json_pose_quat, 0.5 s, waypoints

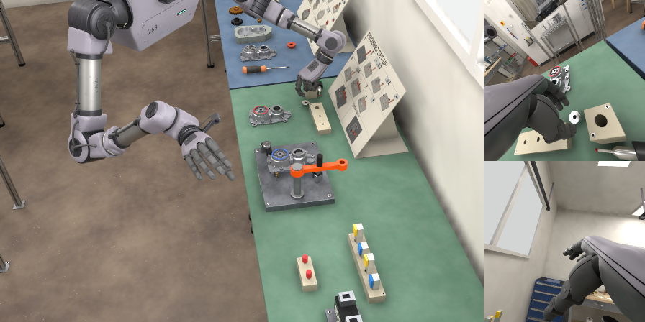R 569 -330 465, 88 -15 -44, 32 -50 80, 96, tips 15 -12 123, 26 105 124, 5 106 125, -16 106 122, -40 102 103. L 228 521 67, -1 2 -100, 48 88 2, 37, tips 15 -21 124, 23 -73 126, 5 -73 125, -11 -40 66, -27 -38 59. Base. Camera 1234 -1016 1333, -50 56 -66, 78 62 -7
{"right": {"position": [0.569, -0.330, 0.465], "rotation": [0.316, 0.757, 0.385, 0.423], "gripper": 0.096, "thumb": [0.015, -0.012, 0.123], "index": [0.026, 0.105, 0.124], "middle": [0.005, 0.106, 0.125], "ring": [-0.016, 0.106, 0.122], "little": [-0.040, 0.102, 0.103]}, "left": {"position": [0.228, 0.521, 0.067], "rotation": [0.009, -0.246, -0.969, -0.011], "gripper": 0.037, "thumb": [0.015, -0.021, 0.124], "index": [0.023, -0.073, 0.126], "middle": [0.005, -0.073, 0.125], "ring": [-0.011, -0.040, 0.066], "little": [-0.027, -0.038, 0.059]}, "base": [0.000, 0.000, 0.000]}

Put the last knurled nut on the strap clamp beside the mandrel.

{"right": {"position": [0.569, -0.331, 0.465], "rotation": [0.315, 0.756, 0.386, 0.424]}, "left": {"position": [0.223, 0.510, 0.019], "rotation": [-0.001, -0.260, -0.966, -0.001]}}
